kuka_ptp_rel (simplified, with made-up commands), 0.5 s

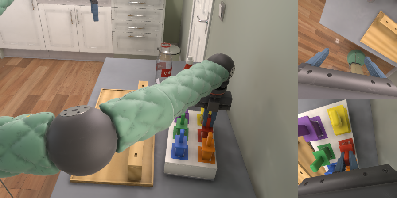R joints 108 26 -111 69 -71 84 -29, 974 -166 122, 0 0 -100, 92 -39 0, 12. L joints 132 65 -107 108 112 -105 43, 658 420 331, 0 0 -100, 0 -100 0, 110. Torso joints 581. Camera 577 -798 690, 23 80 -56, 97 -25 4

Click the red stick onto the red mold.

R: PTP_REL {A1 -0.07, A2 -0.03, A3 -0.01, A4 -0.10, A5 -0.04, A6 -0.09, A7 -0.03}
R: GRIP(25.1)
L: PTP_REL {A1 -0.04, A2 -0.05, A3 -0.01, A4 -0.07, A5 -0.01, A6 0.01, A7 -0.03}
